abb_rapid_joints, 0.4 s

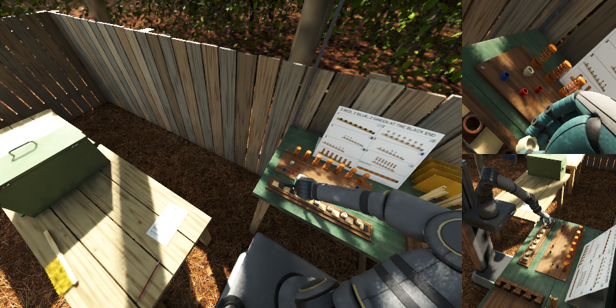R joints 39 41 63 132 63 -43 -68, 454 113 70, 4 0 -100, 100 -3 4, 12, tips 14 27 104, 20 52 105, 5 51 105. Torso joints 578. Base. Camera 5 198 725, 54 33 -77, 52 -86 0
MoveAbsJ [39.4,41.3,62.9,131.5,63.5,-43.3,-68.4], vmax, fine, tool0;
g_MoveTo 11.6;
Set_thumb [13.5,27.3,104.0];
Set_index [20.0,51.8,104.8];
Set_middle [5.3,51.2,105.2];
Set_torso [578.3];
Set_base [0.0,0.0,0.0];

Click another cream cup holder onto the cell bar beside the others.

MoveAbsJ [39.1,42.2,62.2,132.6,60.7,-43.3,-66.8], vmax, fine, tool0;
g_MoveTo 0.0;
Set_thumb [14.4,44.8,97.9];
Set_index [18.5,43.3,102.1];
Set_middle [4.9,41.4,100.9];
Set_base [-0.1,0.0,0.0];
